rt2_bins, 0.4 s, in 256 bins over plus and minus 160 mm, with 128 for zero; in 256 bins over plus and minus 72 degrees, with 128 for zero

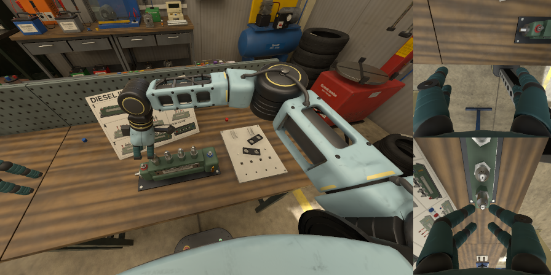R 426 134 189, 0 24 -97, -100 1 0, 22, tips 19 -19 131, 19 19 131, -19 18 131, -19 -18 131. L 316 398 306, 0 0 -100, 0 -100 0, 112, tips 19 66 131, 19 -66 131, -19 -66 131, -19 66 131. Base. Head -13 52. Camera 127 -14 597, 60 -14 -78, -22 -98 0

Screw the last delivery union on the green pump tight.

0 120 123 124 128 127 203 232 128 133 128 128 123 128 128 124 128 128 132 128 128 128 128 128 128 128 0 128 128 128 128 128 128 128 128 128 128 128 128 128 128 128 128 128
